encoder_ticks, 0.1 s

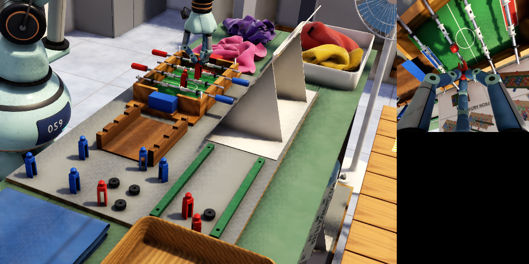R joints -42 21 104 -11 47 18, 346 315 147, 2 -1 -100, 86 51 2, 8, tips 0 -12 146, 10 7 146, -10 7 147. Torso joints 230. Base. Camera 885 -962 726, -32 79 -52, 91 41 6
1570,2286,3236,1927,2585,2255,8,0,-12,146,10,7,146,-10,7,147,230,0,0,2048

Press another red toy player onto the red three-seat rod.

1572,2283,3242,1931,2574,2273,0,0,-4,142,2,2,142,3,-1,138,230,0,0,2048
